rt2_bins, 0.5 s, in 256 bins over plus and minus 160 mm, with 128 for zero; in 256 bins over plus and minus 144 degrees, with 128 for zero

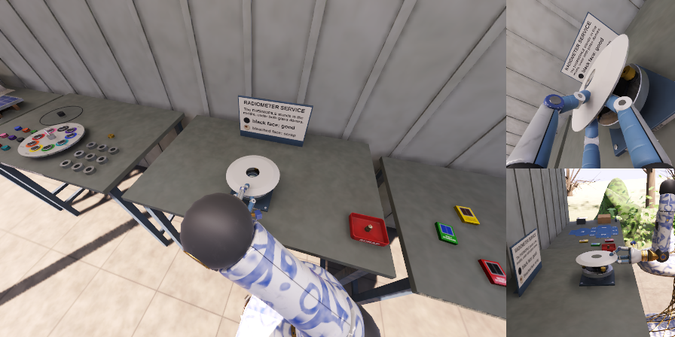R 387 308 123, 100 -1 1, 1 -2 -100, 0, tips 0 -8 145, 4 4 145, -3 5 144. Base. Head 17 48. Camera 15 174 673, 64 19 -74, 29 -96 0

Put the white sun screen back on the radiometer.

0 128 128 107 128 128 128 159 128 128 128 128 128 128 128 128 128 128 128 128 128 128
